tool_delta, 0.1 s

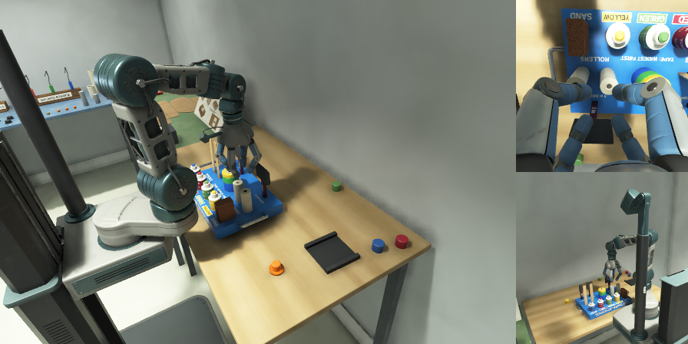R -98 499 826, 0 100 0, 26 0 97, 44, tips 0 -32 158, 32 0 157, 0 32 158, -32 0 158. Base. Camera 676, -4 53 85, 100 8 0

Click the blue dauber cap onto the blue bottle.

R459490473500499501501t500500500i500500500m500500500r500500500 B500500500
